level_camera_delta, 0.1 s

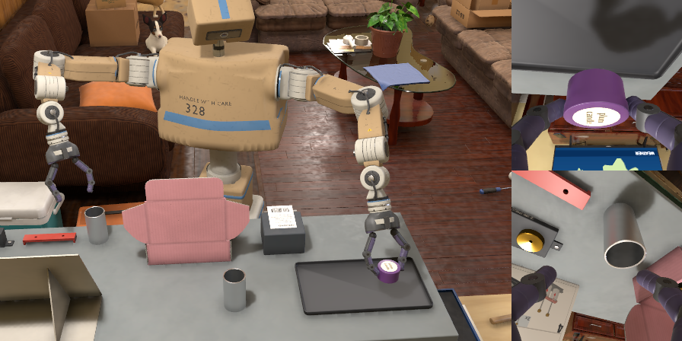R -524 979 1484, 24 90 -36, 83 0 56, 75, tips 0 -46 146, 0 46 147. L 344 1043 1229, 14 83 -55, 97 0 25, 51, tips 0 33 145, 0 -34 146. Base. Camera 1142, 0 52 85, 100 0 0

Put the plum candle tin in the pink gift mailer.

R500500500500500500501t500500500i500500500 L481462519502505500485t500478494i500532490 B500500500
